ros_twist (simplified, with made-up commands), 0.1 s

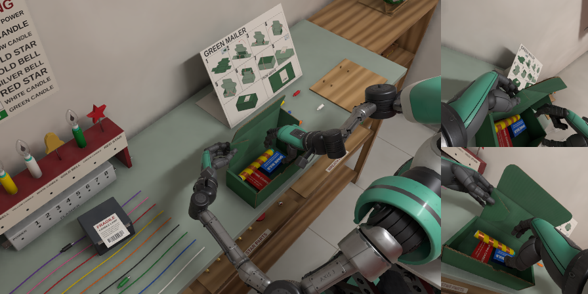R 457 96 139, 31 4 -95, 95 -6 31, 53, tips 15 13 124, 23 81 125, 7 81 125, -10 40 66, -21 39 59. L 544 202 167, -16 -97 -15, -99 17 -4, 0, tips 16 -43 124, 22 -57 125, 5 -57 122, -12 -56 119, -27 -57 109. Base. Camera 9 809 1142, 45 -46 -76, -72 -69 0

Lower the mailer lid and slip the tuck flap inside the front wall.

right_twist: {linear: {x: -0.084, y: -0.156, z: 0.099}, angular: {x: 0.40, y: 0.46, z: 0.12}}
right_gripper: {position: 0.062}
right_thumb: {thumb_x: 0.000, thumb_y: 0.000, thumb_z: 0.000}
right_index: {index_x: 0.000, index_y: 0.000, index_z: 0.000}
right_middle: {middle_x: 0.000, middle_y: 0.000, middle_z: 0.000}
right_ring: {ring_x: 0.000, ring_y: 0.000, ring_z: 0.000}
right_little: {little_x: 0.000, little_y: 0.000, little_z: 0.000}
left_twist: {linear: {x: 0.000, y: 0.000, z: 0.000}, angular: {x: 0.00, y: 0.00, z: 0.00}}
left_gripper: {position: 0.000}
left_thumb: {thumb_x: 0.000, thumb_y: 0.000, thumb_z: 0.000}
left_index: {index_x: 0.000, index_y: 0.000, index_z: 0.000}
left_middle: {middle_x: 0.000, middle_y: 0.000, middle_z: 0.000}
left_ring: {ring_x: 0.000, ring_y: 0.000, ring_z: 0.000}
left_little: {little_x: 0.000, little_y: 0.000, little_z: 0.000}
cmd_vel: {linear: {x: 0.000, y: 0.000}, angular: {z: 0.00}}
